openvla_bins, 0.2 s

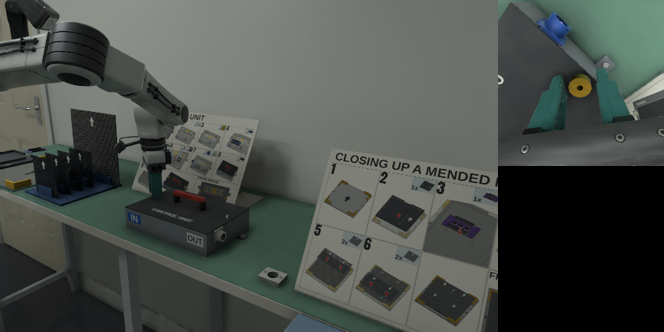R -267 70 1059, -2 96 29, -39 -27 88, 36. Base. Camera 452, 1 -96 -29

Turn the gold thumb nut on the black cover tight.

128 128 128 128 119 125 1 128 128 128
